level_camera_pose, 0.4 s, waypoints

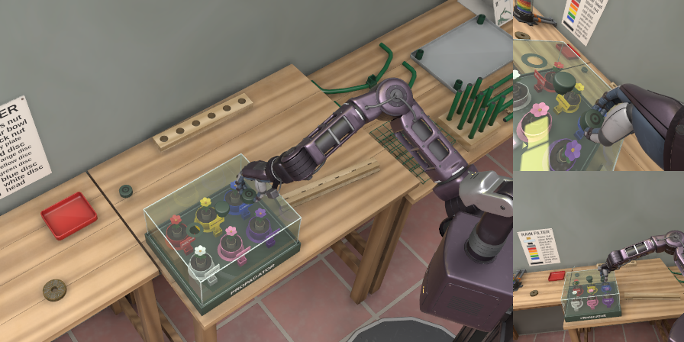R 25 1338 936, -12 99 -9, -79 -4 61, 27, tips 14 19 104, 20 59 105, 5 59 104, -9 36 47, -18 35 43. Base. Camera 1511, 2 80 60, 100 -3 0
R506835484488599491421496561027t500500500i500500500m500500500r500500500l500500500 B500500500

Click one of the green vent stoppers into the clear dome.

R506833484491599491421498561012t500522494i498486496m500489497r500499500
